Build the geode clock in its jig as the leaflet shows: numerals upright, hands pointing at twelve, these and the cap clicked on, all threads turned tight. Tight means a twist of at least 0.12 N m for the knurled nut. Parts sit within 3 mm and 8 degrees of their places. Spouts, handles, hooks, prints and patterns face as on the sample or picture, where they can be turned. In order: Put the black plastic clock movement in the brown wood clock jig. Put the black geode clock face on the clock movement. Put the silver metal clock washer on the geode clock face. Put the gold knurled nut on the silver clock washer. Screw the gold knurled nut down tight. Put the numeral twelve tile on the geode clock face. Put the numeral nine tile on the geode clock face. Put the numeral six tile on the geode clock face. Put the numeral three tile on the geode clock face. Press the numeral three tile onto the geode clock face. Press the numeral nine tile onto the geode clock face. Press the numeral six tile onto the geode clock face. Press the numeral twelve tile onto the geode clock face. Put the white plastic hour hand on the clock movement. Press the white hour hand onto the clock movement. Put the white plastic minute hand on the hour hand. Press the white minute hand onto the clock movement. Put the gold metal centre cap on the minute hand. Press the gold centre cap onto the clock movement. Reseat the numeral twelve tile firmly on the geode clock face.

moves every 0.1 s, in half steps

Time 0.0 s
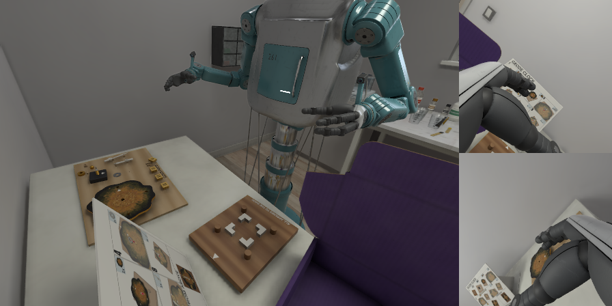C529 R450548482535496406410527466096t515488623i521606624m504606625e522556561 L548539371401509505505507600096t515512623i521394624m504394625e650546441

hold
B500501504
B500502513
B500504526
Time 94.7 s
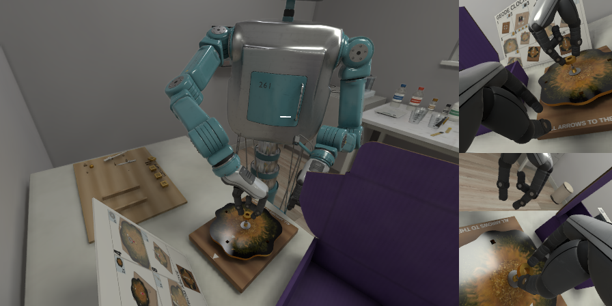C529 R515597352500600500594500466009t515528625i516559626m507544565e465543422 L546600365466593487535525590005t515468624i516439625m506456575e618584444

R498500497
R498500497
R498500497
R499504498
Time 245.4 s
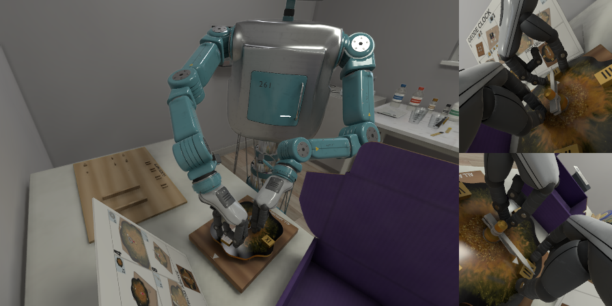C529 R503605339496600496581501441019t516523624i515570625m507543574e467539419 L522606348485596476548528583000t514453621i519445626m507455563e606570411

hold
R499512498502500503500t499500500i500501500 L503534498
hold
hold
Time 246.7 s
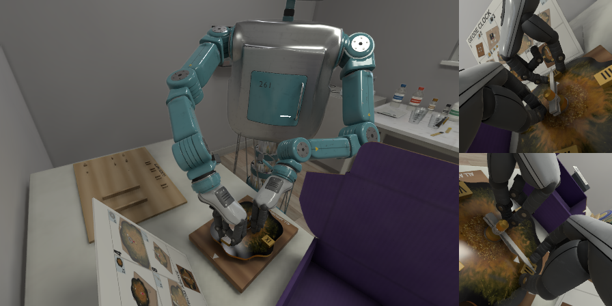C529 R502605339497600495580500440009t515530623i516564624m507543570e466539420 L521606348485596476548528583000t513450622i519445626m507455563e606570411

Rm500500497
Ri505467484m500500497
hold
Rm500500497
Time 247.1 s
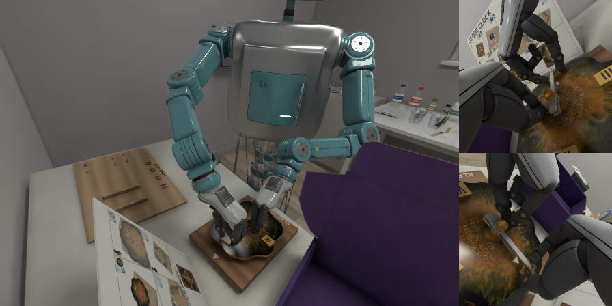C529 R503605339497600495580500440008t515530623i516564624m507543566e466539420 L521606348485596476548528583000t513450621i519445626m507455563e606570411

hold
hold
Rt503530488i504471487m500501499
R497510499t503525491i503475490
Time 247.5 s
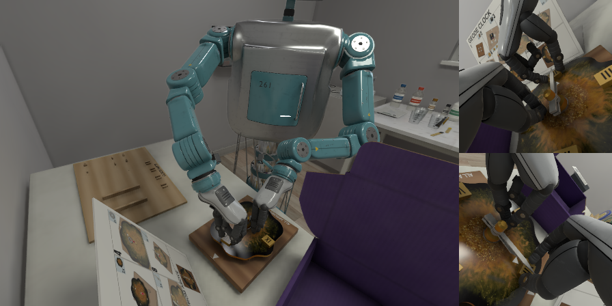C529 R503605339497600495580500440008t515530623i517563624m507544564e466539420 L521606348485596476548528583000t513450621i519445626m507455563e606570411

R497506499t502520493i502480493m500501500
R497504499t502515495i502485495m500500501
R498500497t502510497i502489497m500500503
R498498497t501504499i501494498m500500503
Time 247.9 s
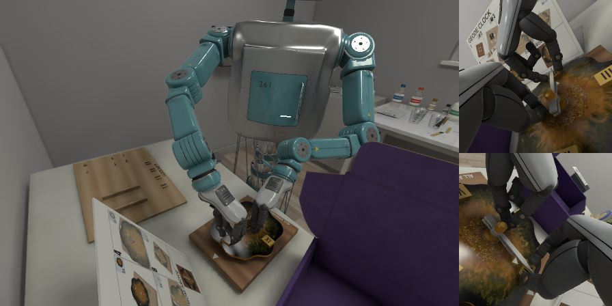C529 R503604339497600495580500441003t516534622i516560624m507544565e465539420 L521606348485596476548528583000t513450622i519445626m507455563e606570411

R498498497t500500501i500498499m500500504
Rt500501501i500497500m500500503
R498500497t500503500i501495500m500500503
Rt500502500i500496500
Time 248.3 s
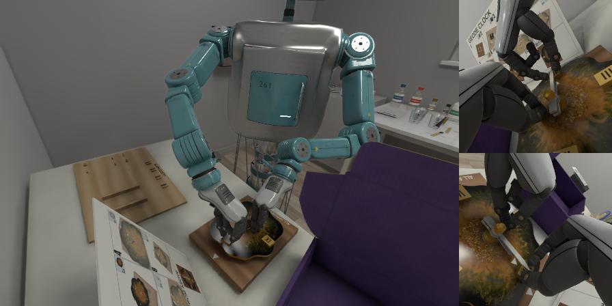C529 R503603340496600495580500441001t516536623i516560625m507544569e465538420 L521606348485596476548528583000t513450622i519445626m507455563e606570411

Rt500500499i500498500
Rt500499500i500498499
Rm500500501
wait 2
L498502497500500500500
hold
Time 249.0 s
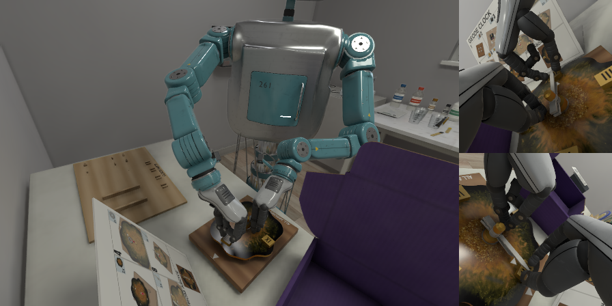C529 R503604339497600495580500440002t516535623i516560624m507544570e465538420 L521605348484596476548529583000t512452622i519446626m507455563e606570411

R499502498
Lt504493498i500514495
Lt503498500i499508497m500500501
Lm500501502
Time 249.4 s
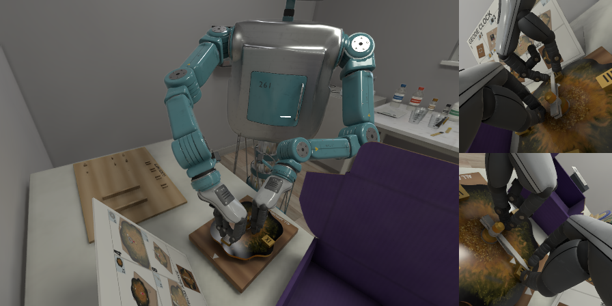C529 R502603339497600495580500440002t516534623i516560624m507544570e465538420 L521605347484596476548529583000t512452623i517445626m507455563e606570411

L503506501t503502500i500505498m500501503
R499504503 Lm500501503
R499504503502500499500
Lt502502500i501505499m500500502
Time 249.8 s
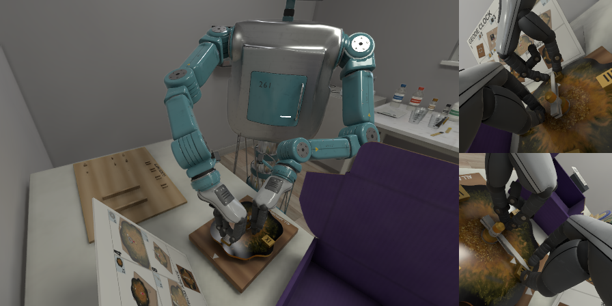C529 R502603339497600496580500440003t516535623i516560624m507544570e465538420 L521605347484596476548529583000t513453622i516444626m507456567e606570411

hold
R501504502500500500500 Lt502502500
hold
R498502501 Lt502502501i501504499
Lt502501500i501505498
Rt500498500i500501500m499500501 Lt502498499i501507497
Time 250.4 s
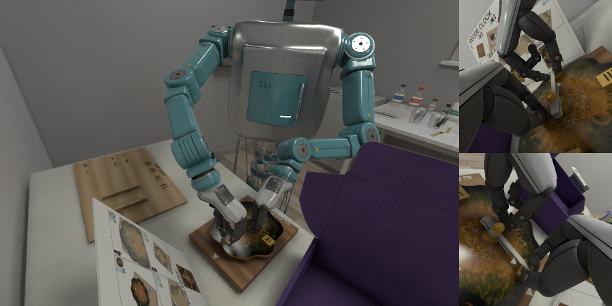C529 R503604339497600496580500440003t516535623i516560624m507544570e465538420 L521605347484596476548529583000t513454621i518446626m507456568e606570411

R498498501t500491501i500507501m499500502 Lt502499499i501506498m500500498
R500496500t499486501i499513501m500499503 Lt501502501i500502500m500500499
R502494499t499487501i499513501m500500502
Rm500500502 Lt501502500i500503499m500500501
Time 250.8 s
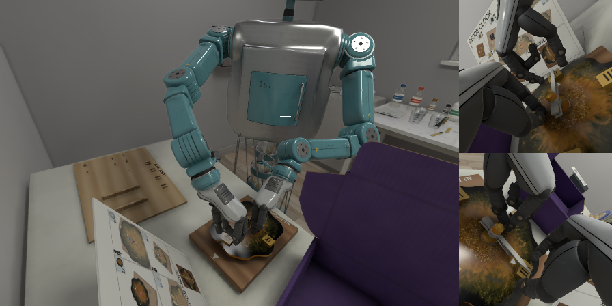C529 R502603339497600496580500440022t515522624i515573625m506543573e464538420 L521606347485596476548529583000t513454621i518445627m507456567e606570411

R500498500i500503500 Lt502497499i501509497
Lt502493497i502512495m500500499
Lt502495498i502509496m500500497
Lt501503501i499500500
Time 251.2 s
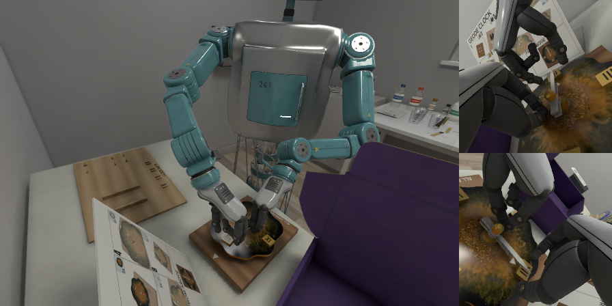C529 R502603339497600496580500440025t515519624i515574625m506544574e464538420 L521606347485596476548528583000t513454621i520448625m507456565e606570411

Rt501498501i500503501
Rt500489502i499512502 Lt501504501i499499501m500500501
Rt500479501i500523500 Lm500500502
Rt500473499i500525498 Lm500500503
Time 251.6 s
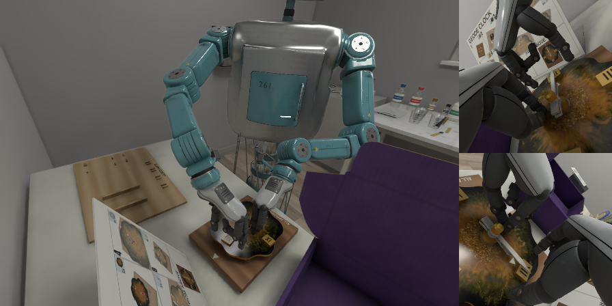C529 R502603339497600496580500440048t515505626i515591627m506544574e464538420 L521606347485596476548529583000t513455621i519445627m507456566e606570411

Rt501478497i501519496 Li500502499
Lt501502501
Rt500496499
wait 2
Lt501498500i500506498m500500501
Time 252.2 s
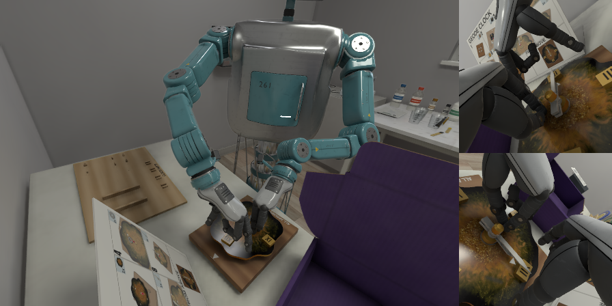C529 R502603339497600496580500440072t515488623i515606623m506544574e464538420 L521606347485596476548528583000t513455621i519446626m507456568e606570411

Lt502494498i501511496m500500499
Lt502493498m500500497
Lt502493498i501511496
Lt502492498m500500497
Lt501509503i497500500m500500509
Lt502506503
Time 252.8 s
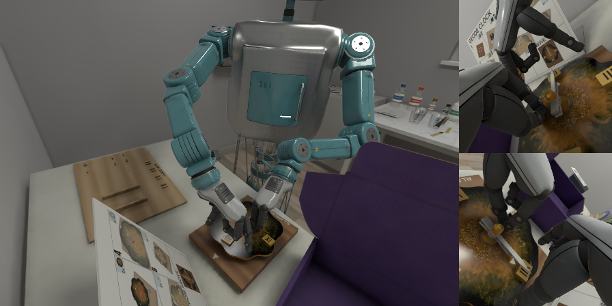C529 R502603339497600496580500440072t515488623i515606623m506544574e464538420 L521606347485596476548529583000t513454621i520447626m507456566e606570411

Li497501500
hold
Lt502503502i500503499
Lt502503502i500504499
hold
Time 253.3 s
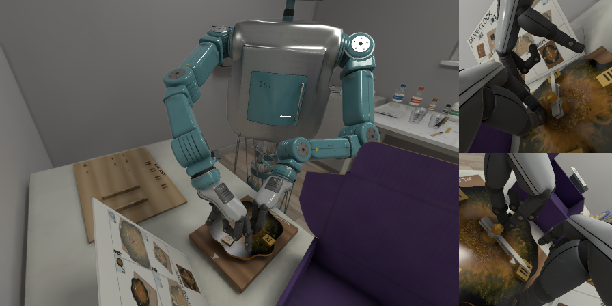C529 R502603339497600496580500440072t515488623i515606623m506544574e464538420 L521605347484596476548529583000t513455622i516445627m507456574e606570411

Lt503503501i501509498
Lt503498499i502514496m500500497
Lt503494497i503517494
Lt503499499i502510496m500500497
Lt502503501i500504499m500500497
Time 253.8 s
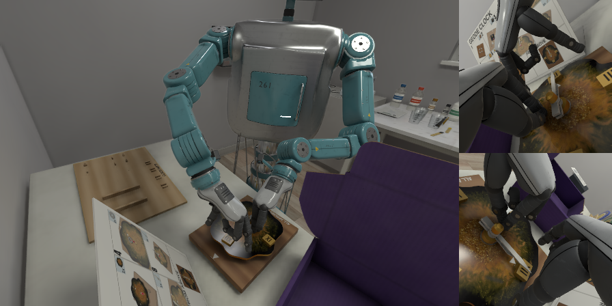C529 R502603339497600496580500440072t515488623i515606623m506544574e464538420 L521605347484596476548529583000t513456622i519449626m507456571e606570411

Lt502503501m500500497
Li500504499m500500497
Lt502500499i501508497
Lt503496497i503512495m500500498
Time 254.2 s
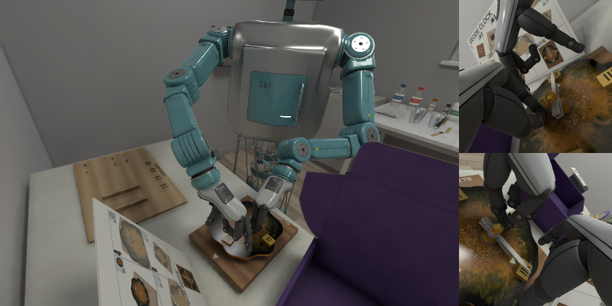C529 R502603339497600496580500440072t515488623i515606623m506544574e464538420 L521605347484596476548529583000t513456621i518448626m507456568e606570411

Li502511496m500500497
Lt502504501i500502499m500500497
Lt502503501i498503499
Lt502497500i499508497m500500501
Lt503493499i501513495m500499500
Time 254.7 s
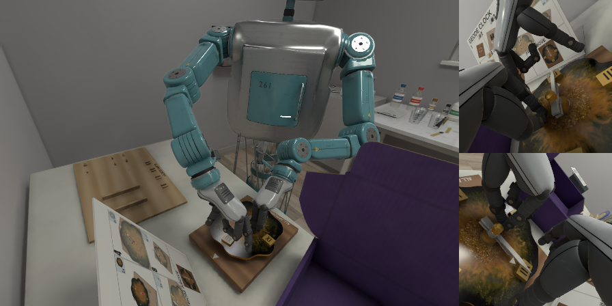C529 R502603339497600496580500440072t515488623i515606623m506544574e464538420 L521606347485596476548529583000t513457621i518449626m507456565e606570411

Li501513495m500499499
Lt503493499m500499498
Lt503493498i499513495m500500498
Lt503493498
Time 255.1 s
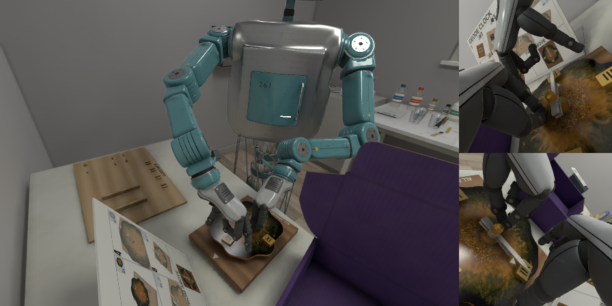C529 R502603339497600496580500440072t515488623i515606623m506544574e464538420 L521605348484596476548529583000t512456622i518449626m507455563e606570411

Lt503496499i500510496m500500498
Lt503503501i500503499m500500499
Lm500500502
Lt502502500i500502499m500501504
Lm500501504
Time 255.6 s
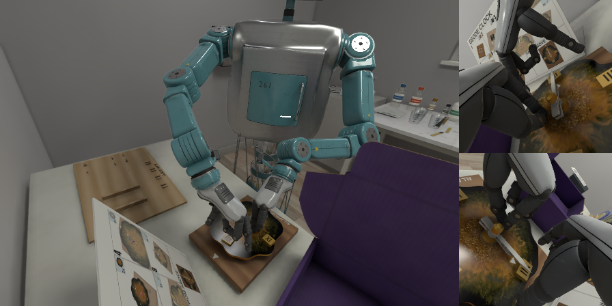C529 R502603339497600496580500440072t515488623i515606623m506544574e464538420 L521605347484596476548529583000t512457622i518449626m507455564e606570411

Li501502499m500501503
Lt502502501i501501500
hold
Lt502500500i501502499m500500501
